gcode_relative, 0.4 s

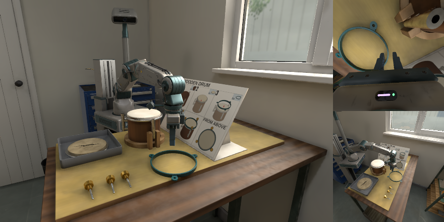R 709 -244 931, -1 0 -100, -67 75 1, 23. Base. Camera 1157 -790 1252, -64 72 -27, 75 66 0

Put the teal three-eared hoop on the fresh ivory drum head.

G91 G1 X0.8 Y-1.2 Z-9.7 A0.1 B-0.3 C0.0 S23.2
